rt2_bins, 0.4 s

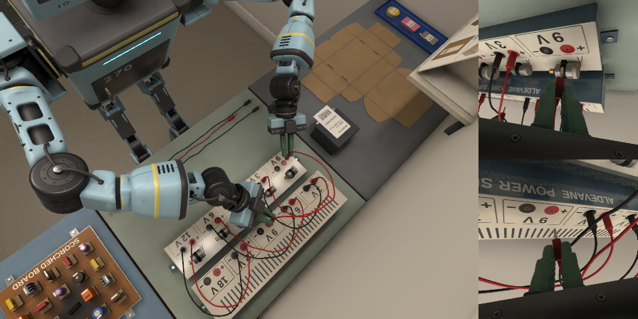R 705 13 152, 64 38 -67, -51 86 -1, 10. L 589 220 98, 64 -38 -67, 51 86 0, 10. Base. Camera 721 -186 923, -24 30 -92, 66 74 7

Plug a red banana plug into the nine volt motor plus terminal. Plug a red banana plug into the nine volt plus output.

0 128 128 118 129 128 127 255 128 128 117 128 129 129 255 128 128 128
